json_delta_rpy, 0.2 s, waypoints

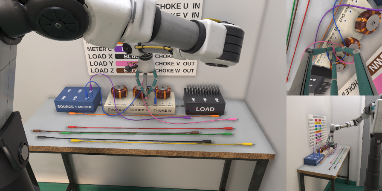R 528 -417 105, 23 -3 -97, 95 -21 23, 6, tips 0 -12 200, 6 4 199, -7 4 199. Base. Camera -383 -293 616, 86 -10 -50, -14 -99 -3

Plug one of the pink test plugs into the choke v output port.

{"arm": {"position": {"x": 0.0, "y": 0.0, "z": 0.1}, "grip": 0.00, "thumb": {"thumb_x": 0.0, "thumb_y": 11.7, "thumb_z": -3.7}, "index": {"index_x": -15.2, "index_y": -9.3, "index_z": -6.8}, "middle": {"middle_x": 14.6, "middle_y": -8.9, "middle_z": -6.4}}, "base": {"forward": 0.0, "left": 0.2, "turn_left": 0.0}}
